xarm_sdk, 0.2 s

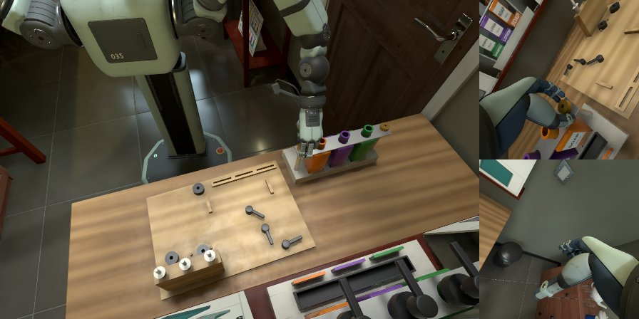R 475 -329 1239, 1 0 -100, 96 -29 0, 81, tips 13 -10 103, 18 89 104, 3 90 105, -11 90 102. L 405 453 935, -2 -1 -100, -100 4 2, 35, tips 13 -15 104, 20 -63 105, 5 -63 105, -9 -33 55. Base. Camera 812 277 1536, -54 1 -84, 7 100 -3
right.set_servo_cartesian([475.4, -328.6, 1238.9, 179.7, -0.4, 73.2])
right.set_gripper_position(850)
right.move_thumb(12.6, -10.4, 103.3)
right.move_index(17.7, 89.0, 104.3)
right.move_middle(3.3, 89.6, 105.3)
right.move_ring(-10.5, 89.9, 102.2)
left.set_servo_cartesian([405.1, 453.1, 934.7, 179.1, -0.3, -92.1])
left.set_gripper_position(366)
left.move_thumb(12.7, -15.3, 104.3)
left.move_index(19.7, -62.7, 105.2)
left.move_middle(4.9, -62.5, 104.7)
left.move_ring(-8.5, -33.5, 55.1)
base.move(0.0, 0.0, 0.0)

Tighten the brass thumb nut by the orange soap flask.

right.set_servo_cartesian([475.4, -329.4, 1238.6, 179.7, -0.4, 73.3])
left.set_servo_cartesian([405.4, 452.1, 935.1, 179.5, 0.2, -64.1])
left.set_gripper_position(328)
left.move_thumb(12.7, -18.3, 104.3)
left.move_index(19.7, -59.7, 105.2)
left.move_middle(4.9, -60.5, 104.7)
left.move_ring(-8.5, -33.5, 54.9)
